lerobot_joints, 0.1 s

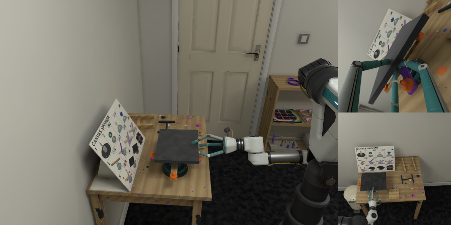R joints -32 -3 2 115 -61 3 -121, 482 -236 129, 99 0 -11, -11 0 -99, 6, tips 0 -18 198, 3 4 198, -4 4 198. Torso joints 436. Base. Camera 525 773 900, 7 -86 -50, -100 -7 0
{"j1.pos": -32.5, "j2.pos": -3.0, "j3.pos": 1.7, "j4.pos": 115.2, "j5.pos": -61.1, "j6.pos": 3.1, "j7.pos": -121.1, "grip.pos": 3, "thumb_x.pos": 0.0, "thumb_y.pos": -17.9, "thumb_z.pos": 198.3, "index_x.pos": 3.5, "index_y.pos": 3.6, "index_z.pos": 198.2, "middle_x.pos": -3.5, "middle_y.pos": 3.6, "middle_z.pos": 197.9, "t1.pos": 436.4, "forward.pos": 0.0, "left.pos": 0.0, "turn_left.pos": 0.0}

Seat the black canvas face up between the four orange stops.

{"j1.pos": -31.4, "j2.pos": -7.3, "j3.pos": 0.9, "j4.pos": 113.7, "j5.pos": -62.9, "j6.pos": 4.4, "j7.pos": -123.5, "grip.pos": 26, "thumb_x.pos": 0.0, "thumb_y.pos": 13.0, "thumb_z.pos": 186.0, "index_x.pos": -32.4, "index_y.pos": -18.5, "index_z.pos": 175.4, "middle_x.pos": 32.0, "middle_y.pos": -18.3, "middle_z.pos": 176.0, "t1.pos": 436.5, "forward.pos": 0.0, "left.pos": 0.0, "turn_left.pos": 0.0}
